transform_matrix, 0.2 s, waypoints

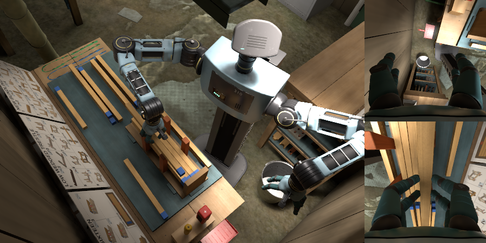R 397 -170 251, 1 0 -100, 97 -24 1, 19, tips 19 -16 130, 19 18 131, -19 18 131, -19 -17 131. L 332 381 373, 0 0 -100, -5 -100 0, 112, tips 19 66 131, 19 -66 131, -19 -66 131, -19 66 131. Base. Camera 821 243 1414, -42 -27 -87, -61 79 5
right matrix: 0.237 0.971 0.013 0.397 0.972 -0.237 -0.002 -0.170 0.001 0.013 -1.000 0.251; gripper: 0.019; thumb: 0.019 -0.016 0.130; index: 0.019 0.018 0.131; middle: -0.019 0.018 0.131; ring: -0.019 -0.017 0.131
left matrix: 0.999 -0.053 0.000 0.332 -0.053 -0.999 0.001 0.381 0.000 -0.001 -1.000 0.373; gripper: 0.112; thumb: 0.019 0.066 0.131; index: 0.019 -0.066 0.131; middle: -0.019 -0.066 0.131; ring: -0.019 0.066 0.131
base: 0.000 0.000 0.000

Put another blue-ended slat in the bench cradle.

right matrix: 0.242 0.970 0.003 0.322 0.970 -0.242 0.002 -0.143 0.003 0.002 -1.000 0.251; gripper: 0.004; thumb: 0.019 -0.006 0.127; index: 0.019 0.003 0.125; middle: -0.019 -0.001 0.125; ring: -0.019 -0.001 0.125
left matrix: 0.999 -0.054 -0.005 0.332 -0.054 -0.999 -0.005 0.381 -0.005 0.006 -1.000 0.372
